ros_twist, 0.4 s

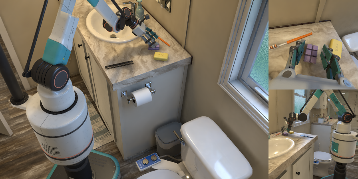R 659 -305 562, 20 -68 -71, -96 -28 0, 62. Camera -706 -687 1604, 65 25 -72, 33 -94 -3

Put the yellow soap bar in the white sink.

twist: {linear: {x: -0.122, y: -0.089, z: 0.097}, angular: {x: 0.03, y: 0.00, z: -0.24}}
gripper: {position: 0.074}
